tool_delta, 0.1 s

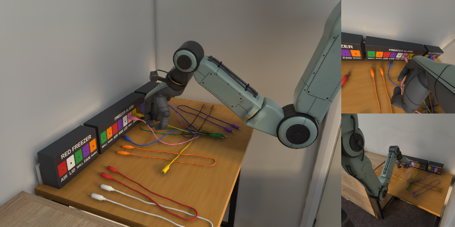R -49 423 810, -7 97 -24, -52 17 84, 8, tips 22 37 129, 24 75 130, 8 53 90, -13 48 79. Camera 494, 0 41 91, 100 0 0

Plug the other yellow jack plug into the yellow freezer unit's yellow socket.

R506464510502498471501t500500500i500500500m500500500r500500500
